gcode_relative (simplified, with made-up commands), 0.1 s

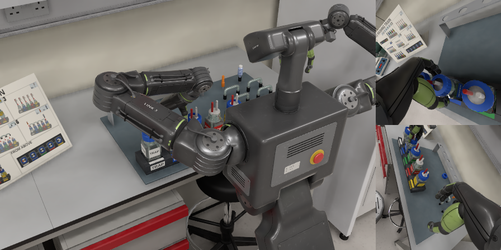R 311 -298 283, 0 0 -100, 70 72 1, 60, tips 14 9 124, 23 84 126, 7 85 125, -10 41 66, -21 39 60. L 400 144 153, -3 1 -100, -76 -65 1, 61, tips 15 -9 124, 23 -84 125, 7 -85 125, -10 -40 66, -22 -39 60. Base. Camera -669 663 1038, 70 -38 -60, -49 -87 -2

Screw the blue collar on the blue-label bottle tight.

T1 G91 G1 X0.0 Y0.0 Z0.0 A0.0 B0.0 C0.0 S60.0
T2 G91 G1 X0.2 Y1.0 Z-1.7 A0.0 B-0.4 C11.8 S60.9
